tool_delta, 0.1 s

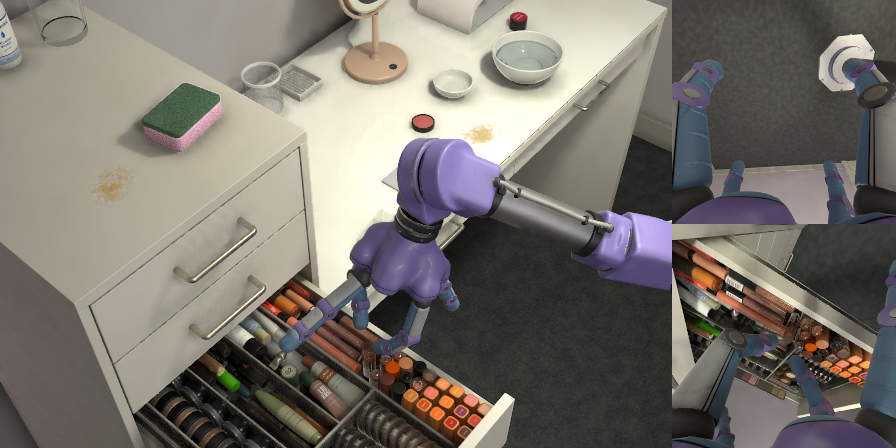R 12 975 716, -32 93 -20, 53 0 -85, 28, tips 0 -24 179, 146 0 157, 0 23 179, -146 0 157. L 299 785 50, 0 100 0, 2 0 100, 195, tips 0 110 179, 110 0 179, 0 -110 179, -110 0 179. Camera 1099, -3 73 69, 100 4 0

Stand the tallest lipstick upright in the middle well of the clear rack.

R504500517500500500501t500500500i500500500m500500500r500500500 L500500500
